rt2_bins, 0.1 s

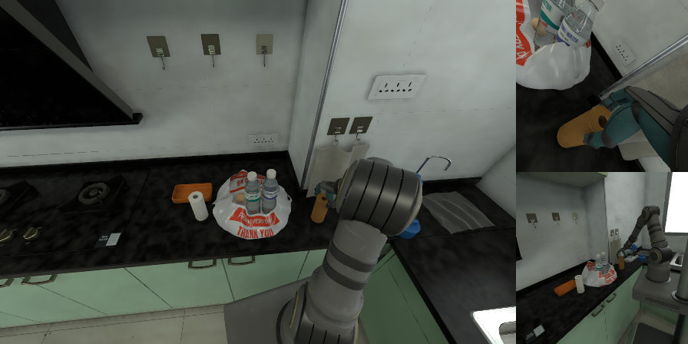R 402 -229 128, 0 0 -100, 99 11 0, 45, tips 12 9 105, 17 66 105, 3 68 106. Base. Head -16 44. Camera 18 135 728, 69 -20 -69, -28 -96 0

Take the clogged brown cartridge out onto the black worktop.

0 128 128 128 128 128 128 157 128 128 128 128 128 128 128 128 128 128 128 128 128 128
